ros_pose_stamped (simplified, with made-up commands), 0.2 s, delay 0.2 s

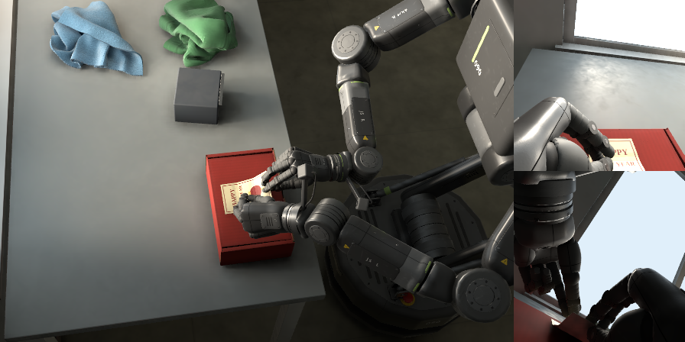R 553 91 875, 84 4 -54, 54 -6 84, 0, tips 15 40 123, 23 51 125, 6 51 125, -11 43 56, -22 41 51. L 605 119 876, 12 -72 -68, -99 -17 0, 0, tips 15 -38 124, 23 -49 125, 6 -48 125, -10 -42 60, -22 -40 55. Base. Camera 776 754 2057, -15 -51 -85, -98 17 7
right_pose: {position: {x: 0.5527, y: 0.0911, z: 0.8755}, orientation: {x: 0.631, y: 0.608, z: 0.363, w: 0.317}}
right_gripper: {position: 0.0000}
right_thumb: {thumb_x: 0.0146, thumb_y: 0.0404, thumb_z: 0.1234}
right_index: {index_x: 0.0231, index_y: 0.0506, index_z: 0.1252}
right_middle: {middle_x: 0.0059, middle_y: 0.0514, middle_z: 0.1247}
right_ring: {ring_x: -0.0106, ring_y: 0.0428, ring_z: 0.0561}
right_little: {little_x: -0.0222, little_y: 0.0414, little_z: 0.0512}
left_pose: {position: {x: 0.6052, y: 0.1191, z: 0.8759}, orientation: {x: 0.701, y: -0.592, z: 0.302, w: 0.258}}
left_gripper: {position: 0.0000}
left_thumb: {thumb_x: 0.0151, thumb_y: -0.0378, thumb_z: 0.1237}
left_index: {index_x: 0.0229, index_y: -0.0486, index_z: 0.1249}
left_middle: {middle_x: 0.0065, middle_y: -0.0481, middle_z: 0.1247}
left_ring: {ring_x: -0.0096, ring_y: -0.0416, ring_z: 0.0602}
left_little: {little_x: -0.0215, little_y: -0.0404, little_z: 0.0546}
base: {forward: 0.0000, left: 0.0000, turn_left: 0.000}

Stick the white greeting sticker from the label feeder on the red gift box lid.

right_pose: {position: {x: 0.5465, y: 0.0916, z: 0.8584}, orientation: {x: 0.623, y: 0.601, z: 0.376, w: 0.330}}
right_thumb: {thumb_x: 0.0147, thumb_y: 0.0535, thumb_z: 0.1184}
right_index: {index_x: 0.0218, index_y: 0.0441, index_z: 0.1225}
right_middle: {middle_x: 0.0055, middle_y: 0.0445, middle_z: 0.1211}
right_ring: {ring_x: -0.0108, ring_y: 0.0429, ring_z: 0.0557}
right_little: {little_x: -0.0217, little_y: 0.0411, little_z: 0.0513}
left_pose: {position: {x: 0.6014, y: 0.0984, z: 0.8627}, orientation: {x: 0.701, y: -0.592, z: 0.303, w: 0.258}}
left_thumb: {thumb_x: 0.0153, thumb_y: -0.0384, thumb_z: 0.1232}
left_index: {index_x: 0.0227, index_y: -0.0479, index_z: 0.1246}
left_middle: {middle_x: 0.0063, middle_y: -0.0481, middle_z: 0.1242}
left_little: {little_x: -0.0212, little_y: -0.0405, little_z: 0.0547}
base: {forward: 0.0002, left: -0.0001, turn_left: 0.000}
